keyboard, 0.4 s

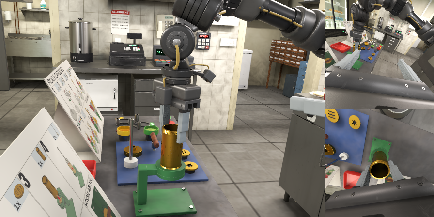R 36 244 613, 0 100 0, 63 0 -77, 49. L 267 102 437, -37 15 92, 92 -8 39, 110. Camera 431, 2 29 96, 100 -5 0

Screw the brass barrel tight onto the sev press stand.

R> f1 e2 x10
